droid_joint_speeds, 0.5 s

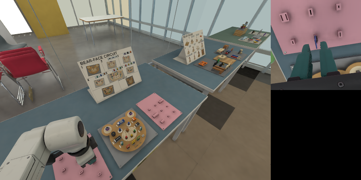R joints -77 79 104 97 -77 -78 68, 732 198 77, 0 0 -100, 100 0 0, 19. Torso joints 457. Base. Camera 507 143 585, 57 -47 -67, -63 -78 0

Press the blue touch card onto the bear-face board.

[0.00, -0.03, 0.02, -0.03, 0.03, 0.02, 0.02, 0.80, 0.000, 0.000, 0.000, 0.000]
